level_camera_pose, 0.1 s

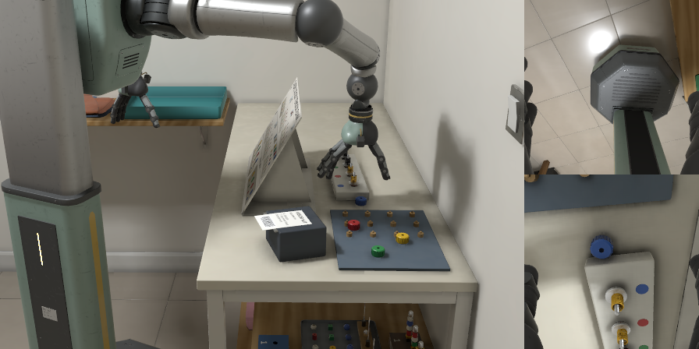R 242 628 1574, 0 100 0, -100 0 4, 126, tips 0 -74 146, 23 96 134, 0 74 147, -23 96 134. L -408 609 2006, 0 100 0, 90 0 -44, 126, tips 0 76 145, 23 -74 147, 0 -74 147, -23 -74 147. Base. Camera 721, 0 37 93, 100 1 0
R561657643500600500400500504126t500500500i500500500m500500500r500500500 L398652751500600500590500456126t500500500i500500500m500500500r500500500 B500500500

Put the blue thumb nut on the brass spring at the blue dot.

Rt500500499i500506496m500499500r500507495
